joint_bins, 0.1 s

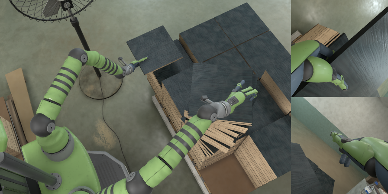R joints -4 47 22 51 109 -33 -148, 932 -161 1216, 48 -9 -87, 88 13 47, 0, tips 73 112 91, 22 79 122, 5 84 130. L joints 40 68 8 84 0 -34 123, 766 563 674, 99 10 -5, 8 -37 93, 15, tips 15 -34 148, 23 -66 145, 6 -60 145. Torso joints 449. Camera 410 -478 2505, 11 39 -91, 90 -44 -8

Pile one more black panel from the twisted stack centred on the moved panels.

128 128 128 129 128 128 129 0 128 128 128 128 128 128 128 128 128 128 129 128 128 128 128 128 0 128 128 128 128 128 128 128 128 128 129
